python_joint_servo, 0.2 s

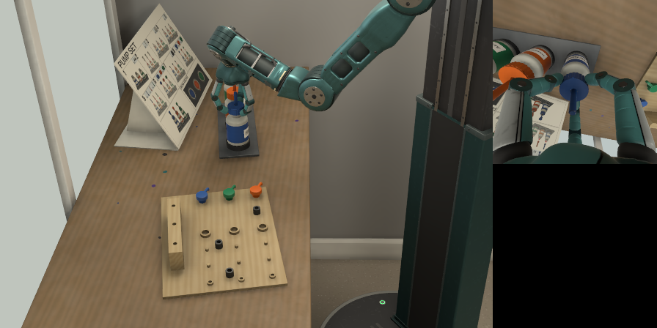R joints 55 30 86 -43 -104 -110, 288 -426 130, -1 -5 -100, 75 66 -4, 40, tips 0 -29 150, 23 14 151, -25 14 151. Torso joints 779. Base. Camera 1084 1072 1094, -40 -73 -56, -86 51 -5
arm.servo_j([0.952, 0.527, 1.493, -0.755, -1.815, -1.927])
arm.gripper.move(0.040)
arm.move_thumb(0.000, -0.029, 0.150)
arm.move_index(0.023, 0.014, 0.151)
arm.move_middle(-0.025, 0.014, 0.151)
torso.move(0.779)
base.move(0.000, 0.000, 0.000)

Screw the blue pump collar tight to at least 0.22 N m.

arm.servo_j([0.955, 0.501, 1.539, -0.729, -1.755, -2.030])
arm.move_thumb(0.000, -0.030, 0.150)
arm.move_index(0.024, 0.013, 0.150)
